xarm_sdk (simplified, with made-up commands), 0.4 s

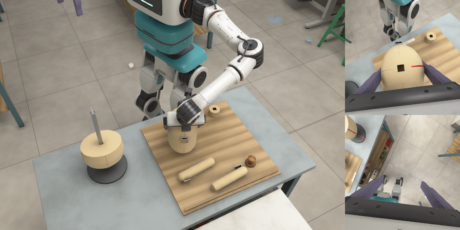R 412 -157 428, 0 0 -100, 0 -100 0, 128. L 353 425 122, -32 -38 -87, -76 65 0, 118. Base. Camera 946 954 1078, -47 -47 -75, -70 71 0
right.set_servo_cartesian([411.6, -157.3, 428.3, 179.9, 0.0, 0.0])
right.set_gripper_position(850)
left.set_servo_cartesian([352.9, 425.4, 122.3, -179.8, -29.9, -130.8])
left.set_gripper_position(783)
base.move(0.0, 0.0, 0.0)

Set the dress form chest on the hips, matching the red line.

right.set_servo_cartesian([411.4, -157.5, 428.4, 180.0, 0.0, 0.0])
left.set_servo_cartesian([356.0, 425.1, 130.8, -179.7, -30.0, -130.8])
left.set_gripper_position(716)
base.move(0.1, 0.0, 0.0)
